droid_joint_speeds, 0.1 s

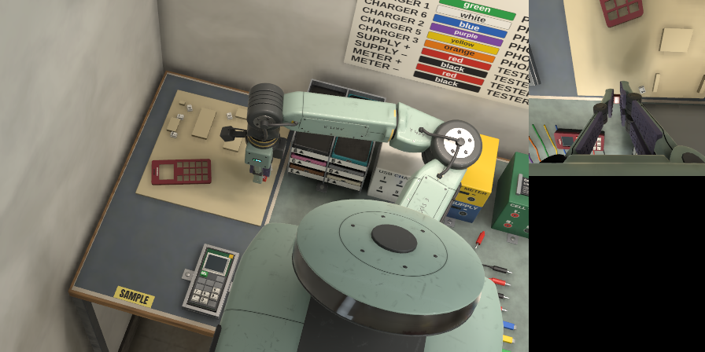R joints 24 102 -77 123 -73 94 10, 526 250 72, 1 0 -100, 100 2 1, 9. Torso joints 577. Base. Camera -330 93 1525, 50 9 -86, 26 -96 5

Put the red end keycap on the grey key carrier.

[-0.11, -0.13, 0.14, 0.22, 0.01, 0.13, -1.25, 0.93, 0.000, 0.000, 0.000, 0.00]
